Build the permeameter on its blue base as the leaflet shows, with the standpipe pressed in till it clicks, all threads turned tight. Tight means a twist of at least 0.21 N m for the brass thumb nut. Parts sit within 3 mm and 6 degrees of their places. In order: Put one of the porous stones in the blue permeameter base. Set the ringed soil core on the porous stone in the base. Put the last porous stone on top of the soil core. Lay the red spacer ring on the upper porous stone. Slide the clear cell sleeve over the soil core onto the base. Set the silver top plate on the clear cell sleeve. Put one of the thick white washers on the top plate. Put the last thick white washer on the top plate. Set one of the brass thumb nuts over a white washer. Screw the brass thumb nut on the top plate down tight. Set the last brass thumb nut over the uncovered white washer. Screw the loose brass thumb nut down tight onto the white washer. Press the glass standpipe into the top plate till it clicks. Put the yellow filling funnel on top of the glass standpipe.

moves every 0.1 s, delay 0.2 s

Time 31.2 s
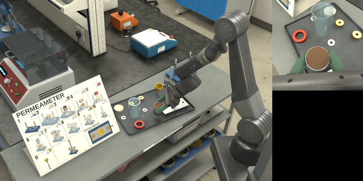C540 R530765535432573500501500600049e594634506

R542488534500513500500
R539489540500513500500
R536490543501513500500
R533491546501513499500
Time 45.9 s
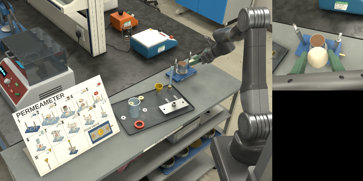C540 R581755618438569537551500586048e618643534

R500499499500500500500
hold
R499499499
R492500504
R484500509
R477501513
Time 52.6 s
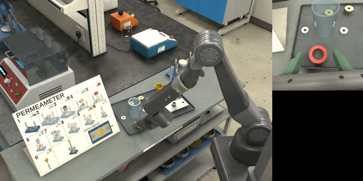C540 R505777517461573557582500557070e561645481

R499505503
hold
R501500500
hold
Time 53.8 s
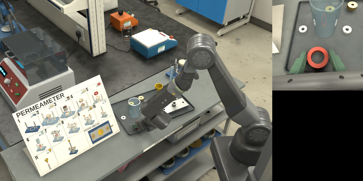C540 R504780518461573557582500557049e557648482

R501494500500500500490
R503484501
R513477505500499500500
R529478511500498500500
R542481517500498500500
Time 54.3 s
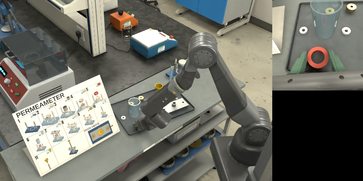C540 R504776518461573557582500557049e563644482

R548485519499498499500
R549487522499498498500
R547488526499498498500
R545488530499498498500
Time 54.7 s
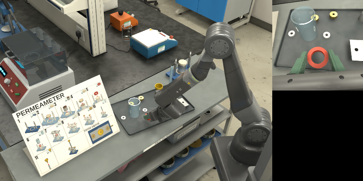C540 R522768525460574554580500560049e579635486

R542488534499498499500
R539488537500497499500
R536488540500497500500
R534488541500497500500
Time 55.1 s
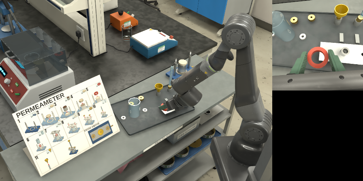C540 R541763539459575552578499563049e594630492

R533488542500497501500
R532488543501497501500
R532488543501497501500
R531489544501497501500
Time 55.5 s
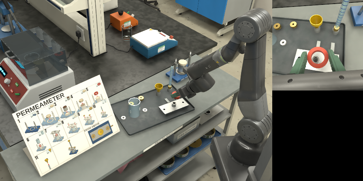C540 R555758557456575549574500567049e605628497

R529490545501497501500
R525492547501497501500
R522493549501498501500
R519495551501498500500
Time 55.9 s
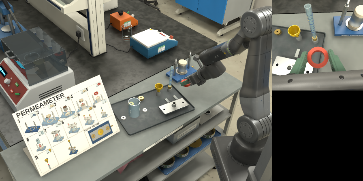C540 R568754576452574548571501571049e611629504

R516497551501497500500
R514498552501497500500
R512498552501498501500
R510499545501498500500
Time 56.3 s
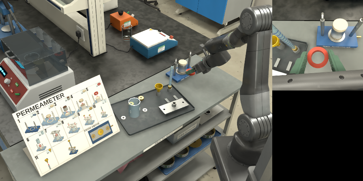C540 R576752598449573546568501574049e613634518

R507499533
R504498519501499500500
hold
R501499500
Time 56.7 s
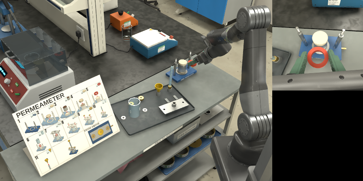C540 R580752616448573545566500575049e614639527

hold
hold
hold
hold
R499499498
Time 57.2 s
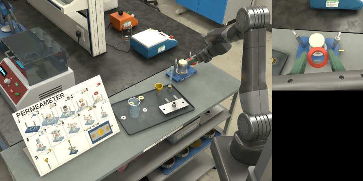C540 R580752617448573545565500576049e614639527

hold
hold
hold
R493500505
R486500512
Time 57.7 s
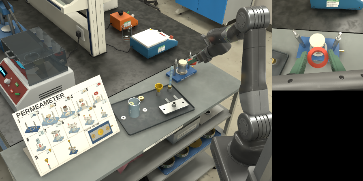C540 R580752617448573545565500576049e614639527

R479500517
R477501518
R481505515
R486509511
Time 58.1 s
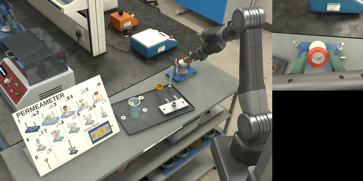C540 R572753623448573545565500576049e609643531

R493511506
R498510501
R501505499
hold
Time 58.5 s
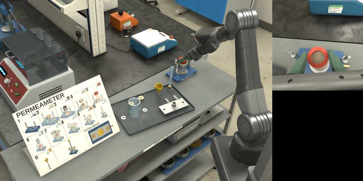C540 R568757627448573545565500576049e606646536

hold
R501500499500500500510
hold
hold
hold
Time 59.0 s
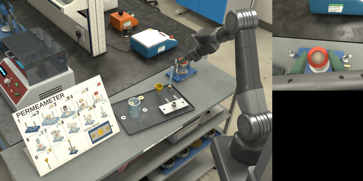C540 R568758627448572545565500576049e607646536

R501497498
R504490495
R508482490
R504472483500497500500
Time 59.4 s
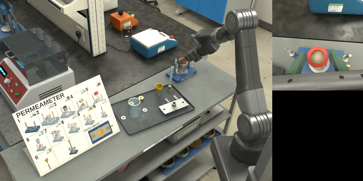C540 R568757626448573545565500576059e607645535

R496465476500494500500
R486461472500492500500
R479461469500490500521
R474464467500489501500
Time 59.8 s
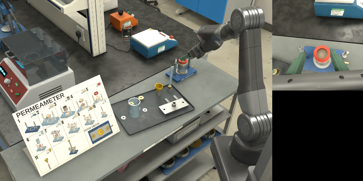C540 R568745619445572542561500579059e609638523

R472469464499488501500
R470477460499487500500
R468486457500487500500
R466498456500487501500
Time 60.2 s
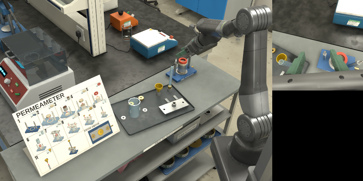C540 R557731604439572532547500588073e609632510

R467506456500487501500
R468513457500488501500
R468516458500489501500
R469517458500489500500
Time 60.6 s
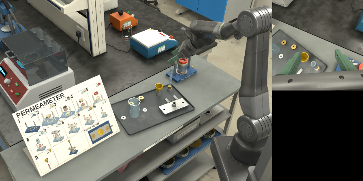C540 R542731586433572520529500596080e607630504

R469517458500489500500
R469518458500489501500
R470518458500489501500
R470518459500489500500
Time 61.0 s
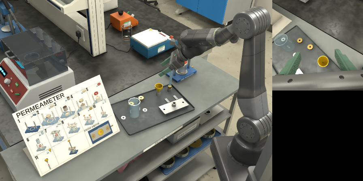C540 R528738568431572510514500599080e601631503

R470517458500489500500
R470517459500489501500
R472516462500490501500
R479513469499492500500
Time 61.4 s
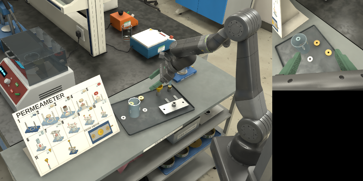C540 R515746550430572499498500600080e592633502

R486508478499494500500
R493503489
R499501497500499501500
hold
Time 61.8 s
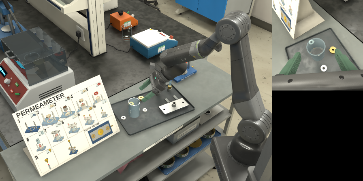C540 R506752538431571491487500599080e587635502

hold
hold
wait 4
R495506499
R488514498
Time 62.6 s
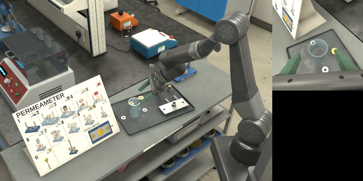C540 R506752538430571490487500599080e587635502

R483519497
R482520497
R485517498
R490512498
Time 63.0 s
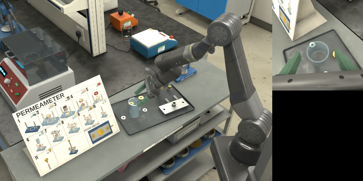C540 R499759537430571490486500599080e579640506

R495505498
hold
hold
R502499500
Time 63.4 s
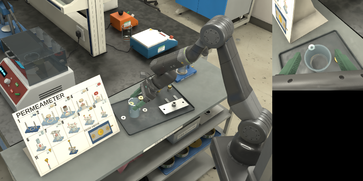C540 R496763537430571490487500599080e575642507

R501499500500500500475
hold
hold
hold
hold
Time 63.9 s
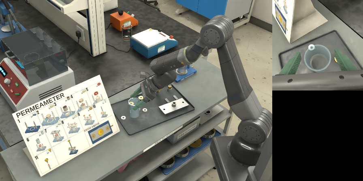C540 R496763537430571490487500599080e576642507

hold
R502498499
R503489500
R506480501500501500500
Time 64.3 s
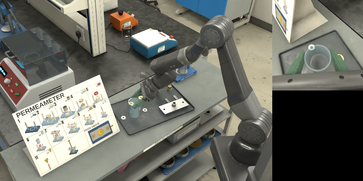C540 R496763537430571490487500599059e576642507

R521477503500505500500
R538478507500508500500
R548481510500510500500
R551485513500512500500
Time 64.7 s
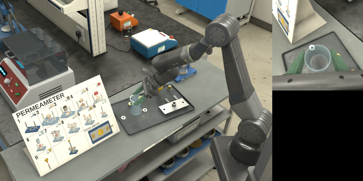C540 R502755538430571494491500600059e585636503

R551487517500513500500
R550486521501512500500
R547486526501512500500
R545485530500512499500
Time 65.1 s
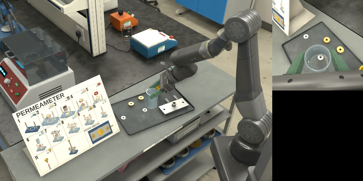C540 R523749545430571506509500600059e600629498

R543485533500512499500
R541485535500513500500
R540485538500513500500
R539485539500512500500
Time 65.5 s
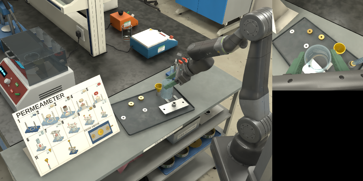C540 R542743558432571518526500597059e610627494

R538486540500512500500
R536487542501513500500
R533489545501513500500
R530491547500513500500
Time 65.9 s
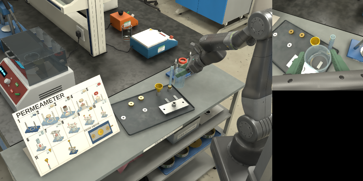C540 R559736574436571530543501590059e615626495

R527494549500512499500
R524495551500512499500
R521497552501512500500
R517498550501512500500
